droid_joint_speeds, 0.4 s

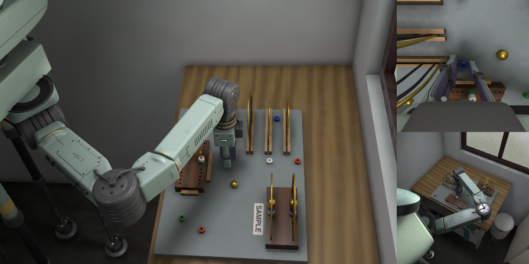R joints 28 95 -87 111 -85 91 -116, 636 215 41, 0 0 -100, 33 -94 0, 25. Torso joints 554. Base. Camera 1046 -574 1126, -36 57 -74, 90 43 -10

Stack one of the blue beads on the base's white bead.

[0.00, 0.00, -0.01, 0.00, 0.00, 0.00, 0.00, 0.92, 0.000, 0.000, 0.000, 0.000]
